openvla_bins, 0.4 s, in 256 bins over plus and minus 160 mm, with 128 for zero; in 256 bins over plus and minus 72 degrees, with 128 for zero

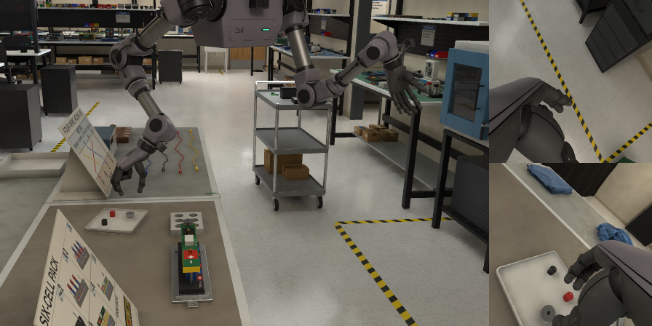R -367 87 1681, -2 96 26, -93 8 -37, 44, tips 15 17 124, 23 77 125, 5 76 125, -11 40 66, -27 38 59. L 584 -212 1742, 52 75 -42, -12 -42 -90, 96, tips 15 12 123, 26 -105 124, 5 -106 125, -16 -106 122, -40 -102 103. Base. Camera 672, 2 -96 -29

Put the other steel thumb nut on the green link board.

125 162 140 129 128 128 117 128 128 128 128 128 128 128 128 128 128 128 128 128 128 128 128 128 128 128 128 128 255 128 128 128 128 128 128 128 128 128 128 128 128 128 128 128 128 128 128
